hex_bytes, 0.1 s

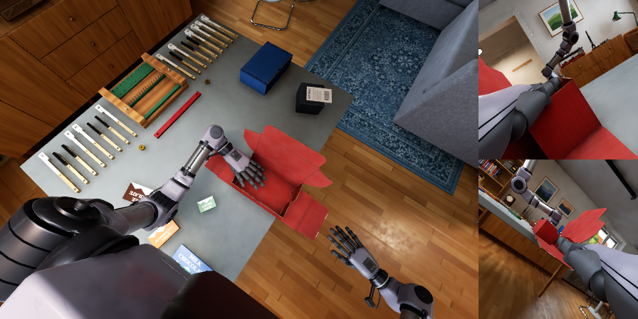R 390 797 -103, -37 82 44, -53 -58 62, 30, tips 56 104 74, 30 144 97, 5 153 102, -20 142 101, -44 122 85. L 18 756 168, 30 87 -40, -69 49 54, 30, tips 57 -103 75, 30 -143 97, 5 -153 102, -20 -145 97, -44 -122 85. Base. Camera 1523, 0 95 32, 100 0 0

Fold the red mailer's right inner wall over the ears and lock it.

8007FD808800800800B06800800800800800800800800800800800800800800800800800800800800800AE97F47F97F9800800800800800800800800800800800800800800800
